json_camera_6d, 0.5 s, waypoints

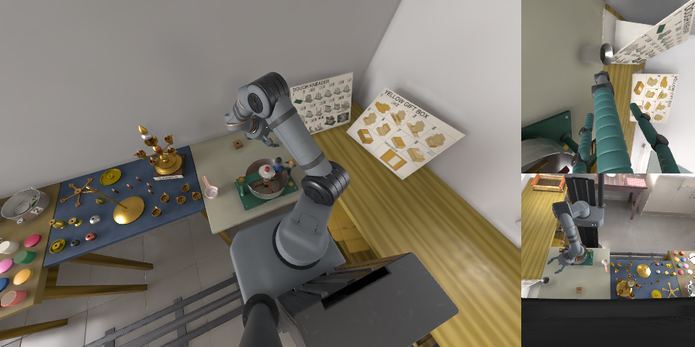R 90 -197 891, 62 1 79, 9 -99 -6, 89. Base. Head -22 58. Camera 822, 0 -53 -85
{"arm": {"position": [0.090, -0.197, 0.891], "rotation": [-0.780, -0.109, 0.617, 0.093, -0.994, -0.058], "gripper": 0.089}, "base": [0.000, 0.000, 0.000], "head": [-0.383, 1.011]}

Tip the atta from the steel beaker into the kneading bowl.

{"arm": {"position": [0.093, -0.235, 0.992], "rotation": [-0.591, 0.011, 0.807, -0.224, -0.963, -0.151], "gripper": 0.089}, "base": [0.000, 0.000, 0.000], "head": [-0.381, 1.008]}
